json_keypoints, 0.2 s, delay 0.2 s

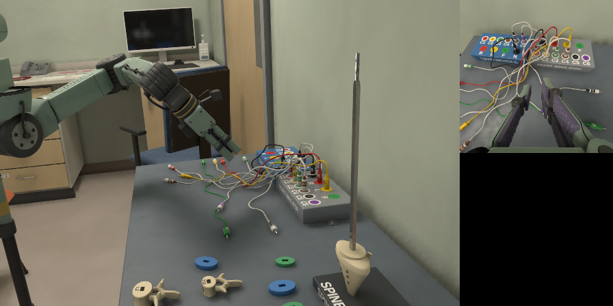R 749 -55 906, 63 14 -77, 16 -99 -5, 19. Base. Camera 608 -1082 1221, 13 94 -30, 99 -16 -6
{"arm": {"points": [674.2, -71.4, 997.8, 746.2, -35.3, 906.7, 752.4, -73.8, 904.7]}, "base": [0.0, 0.0, 0.000]}

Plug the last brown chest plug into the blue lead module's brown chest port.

{"arm": {"points": [638.1, -4.4, 993.9, 686.8, 26.9, 887.0, 687.1, -11.9, 882.9]}}
